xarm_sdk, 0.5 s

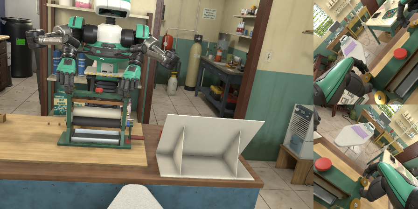R 608 -129 276, 0 -2 -100, 100 7 0, 37, tips 15 21 124, 24 73 125, 6 73 125, -10 41 66, -21 39 59. L 607 122 276, 0 0 -100, -96 27 0, 37, tips 15 -21 124, 23 -73 125, 6 -73 125, -10 -40 66, -21 -39 59. Base. Camera 1789 88 630, -94 14 -31, 11 99 12
right.set_servo_cartesian([607.9, -128.6, 276.3, 179.8, 1.2, 94.2])
right.set_gripper_position(328)
right.move_thumb(14.7, 20.7, 123.9)
right.move_index(23.7, 73.0, 125.1)
right.move_middle(6.5, 72.6, 125.3)
right.move_ring(-9.5, 40.6, 65.6)
right.move_little(-21.4, 39.3, 59.3)
left.set_servo_cartesian([606.8, 121.6, 276.3, -179.9, 0.2, -105.4])
left.set_gripper_position(330)
left.move_thumb(15.4, -20.7, 124.0)
left.move_index(23.2, -72.8, 125.3)
left.move_middle(6.4, -73.3, 125.0)
left.move_ring(-9.7, -40.4, 65.8)
left.move_little(-21.3, -39.2, 59.3)
base.move(0.0, 0.0, 0.0)

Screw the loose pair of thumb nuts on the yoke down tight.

right.set_servo_cartesian([609.8, -129.4, 275.4, 180.2, 0.7, 152.3])
right.set_gripper_position(318)
right.move_thumb(14.6, 21.1, 123.9)
right.move_index(23.7, 72.2, 125.0)
right.move_middle(6.5, 70.6, 125.3)
right.move_ring(-9.6, 40.7, 64.9)
right.move_little(-21.6, 39.5, 58.9)
left.set_servo_cartesian([607.7, 121.5, 276.5, -180.1, -0.1, -46.9])
left.set_gripper_position(318)
left.move_thumb(15.8, -21.3, 123.9)
left.move_index(23.2, -71.8, 125.3)
left.move_middle(6.4, -72.3, 125.0)
left.move_ring(-9.7, -40.3, 65.2)
left.move_little(-21.1, -39.3, 59.3)
base.move(0.1, 0.0, 0.0)
